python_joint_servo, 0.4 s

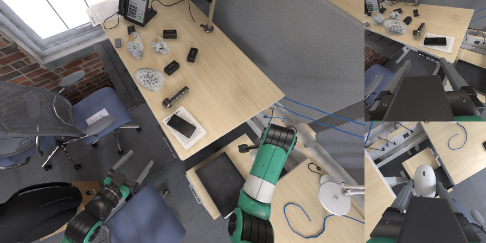R joints -6 39 78 159 109 -113, 470 -232 1181, 13 -33 -93, -93 -36 0, 61. L joints 0 -47 146 0 -42 0, 244 200 1191, 84 0 -54, 0 -100 0, 80. Torso joints 555. Base. Camera 251 24 1766, 33 16 -93, 43 -90 0
right.servo_j([-0.108, 0.673, 1.353, 2.770, 1.903, -1.980])
right.gripper.move(0.061)
left.servo_j([0.000, -0.815, 2.542, 0.000, -0.726, 0.000])
left.gripper.move(0.080)
torso.move(0.555)
base.move(0.000, 0.000, 0.000)

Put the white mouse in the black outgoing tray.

right.servo_j([-0.108, 0.672, 1.350, 2.770, 1.900, -1.978])
right.gripper.move(0.052)
left.servo_j([0.001, -0.815, 2.537, 0.001, -0.722, -0.001])
torso.move(0.545)
